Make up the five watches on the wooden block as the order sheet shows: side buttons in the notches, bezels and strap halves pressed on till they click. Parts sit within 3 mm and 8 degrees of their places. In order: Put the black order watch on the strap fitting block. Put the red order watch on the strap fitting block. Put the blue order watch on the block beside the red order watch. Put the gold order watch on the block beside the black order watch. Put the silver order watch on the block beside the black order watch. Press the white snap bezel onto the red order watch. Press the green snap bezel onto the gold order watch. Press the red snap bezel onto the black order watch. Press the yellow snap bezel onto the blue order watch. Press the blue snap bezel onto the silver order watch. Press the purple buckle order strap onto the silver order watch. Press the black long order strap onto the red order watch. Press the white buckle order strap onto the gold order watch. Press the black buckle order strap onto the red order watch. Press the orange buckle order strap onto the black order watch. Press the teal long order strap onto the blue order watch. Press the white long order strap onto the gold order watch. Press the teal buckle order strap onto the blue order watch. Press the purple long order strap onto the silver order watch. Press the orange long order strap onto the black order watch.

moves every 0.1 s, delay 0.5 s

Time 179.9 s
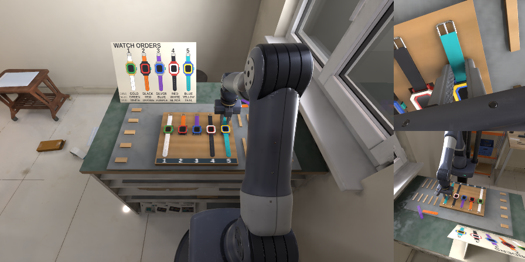C552 R535656385501600500600499499019e536545318 E500552

hold
hold
R500500499
R500502499
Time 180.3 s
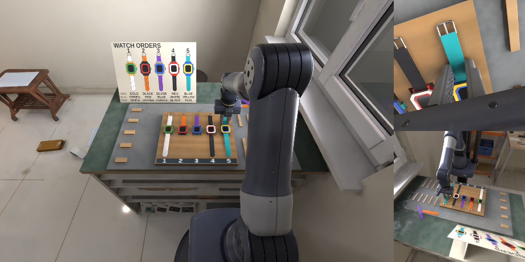C552 R535656385501600500600499499019e536545318 E500552

hold
hold
hold
hold
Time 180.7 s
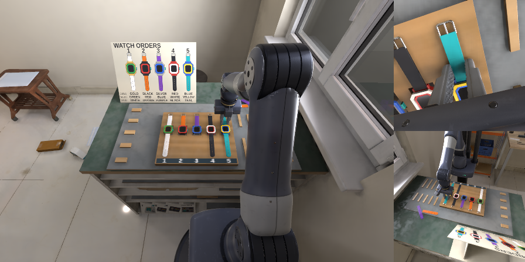C552 R535656385501600500600499499019e536545318 E500552

R501499499500500500519
hold
hold
hold
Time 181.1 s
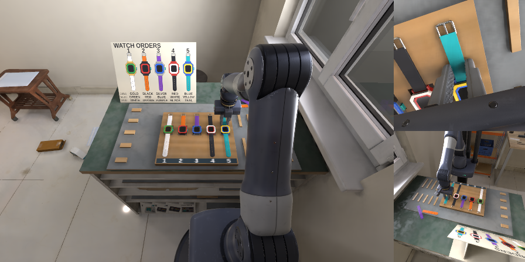C552 R535657385501600500600499499019e536545319 E500552

hold
hold
hold
hold
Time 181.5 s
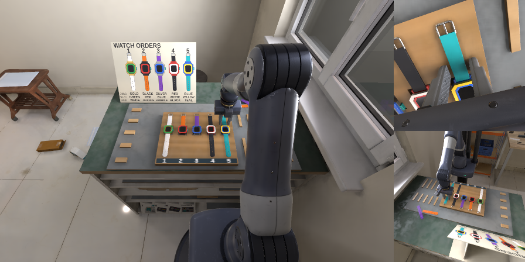C552 R535657385501600500600499499034e536545319 E500552

R503488501500505500500
R507478504500511500500
R518482511500523500500
R528492517500534500500
R530498519500538500500
R529499519500540500500
R526500517500540500500
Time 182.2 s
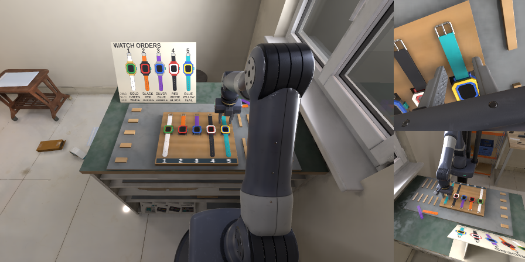C552 R536653385501600500600499494038e537544318 E500552

R525500516500540500500
R524499515500539500500
R525499515500540500500
R524499515500540500500
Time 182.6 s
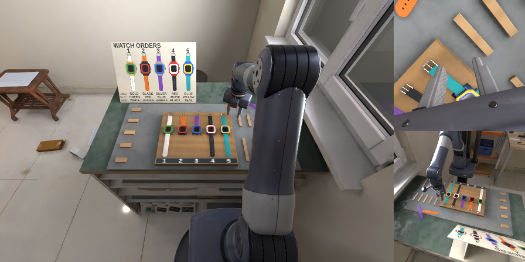C552 R547650393501600499584499446038e541546320 E500552

R524500515500539500500
R525500516500540500500
R526499516500539499500
R528499518500540499500
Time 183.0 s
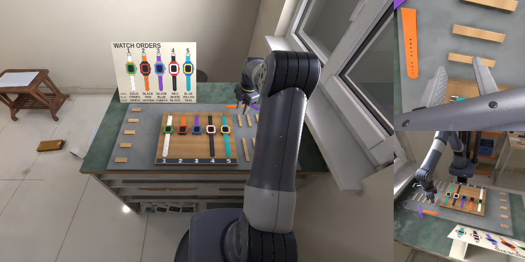C552 R558650400500600499538499408038e547552325 E500552

R528500518501538500500
R526505516501533500500
R520508512500526500500
R511506507500514500500
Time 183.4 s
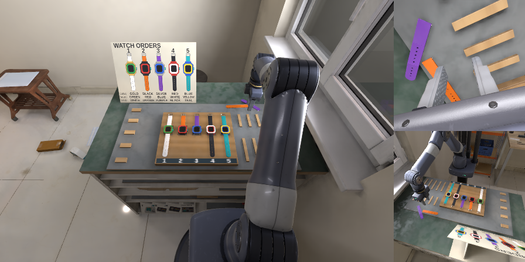C552 R569650407499600499479498402038e552558330 E500552

hold
hold
hold
hold
